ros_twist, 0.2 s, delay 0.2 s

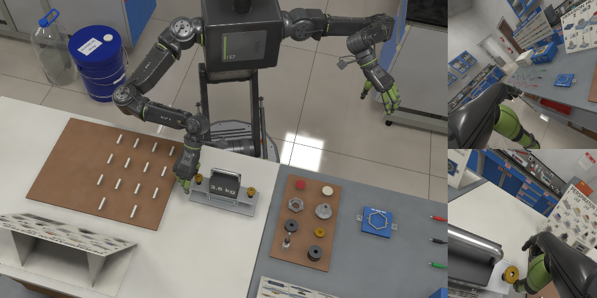R 542 -239 104, 4 5 -100, 84 -54 0, 42, tips 6 7 123, 15 84 125, 6 44 74, -10 40 66, -22 39 60. L 399 420 270, 22 13 -97, -83 -49 -26, 96, tips 15 12 123, 21 -106 124, 4 -106 125, -13 -107 122, -28 -104 102. Base. Camera 1349 -258 1510, -55 9 -83, 13 99 2

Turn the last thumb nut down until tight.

right_twist: {linear: {x: 0.041, y: 0.012, z: -0.002}, angular: {x: 0.00, y: 0.00, z: 0.00}}
right_gripper: {position: 0.044}
right_thumb: {thumb_x: 0.016, thumb_y: 0.013, thumb_z: 0.001}
right_index: {index_x: 0.000, index_y: 0.000, index_z: 0.000}
right_middle: {middle_x: 0.000, middle_y: 0.000, middle_z: 0.000}
right_ring: {ring_x: 0.000, ring_y: 0.000, ring_z: 0.000}
right_little: {little_x: 0.000, little_y: 0.000, little_z: 0.000}
left_twist: {linear: {x: 0.000, y: 0.005, z: -0.002}, angular: {x: 0.00, y: 0.00, z: 0.00}}
left_gripper: {position: 0.096}
left_thumb: {thumb_x: 0.000, thumb_y: 0.000, thumb_z: 0.000}
left_index: {index_x: 0.000, index_y: 0.000, index_z: 0.000}
left_middle: {middle_x: 0.000, middle_y: 0.000, middle_z: 0.000}
left_ring: {ring_x: 0.000, ring_y: 0.000, ring_z: 0.000}
left_little: {little_x: 0.000, little_y: 0.000, little_z: 0.000}
cmd_vel: {linear: {x: -0.002, y: 0.000}, angular: {z: 0.00}}
